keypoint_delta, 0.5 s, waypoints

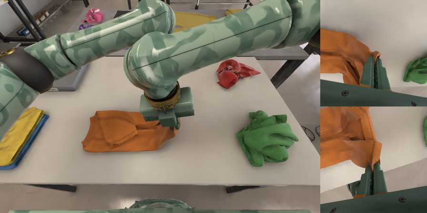R 38 339 183, 24 97 1, 97 -24 0, 3. L 42 336 324, 25 97 -1, 97 -25 0, 3. Base. Head 0 54. Camera 514, 0 81 59, 100 0 0

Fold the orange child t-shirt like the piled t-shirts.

R499500500504499500496501500 L498501500497500501506498501 B501580500
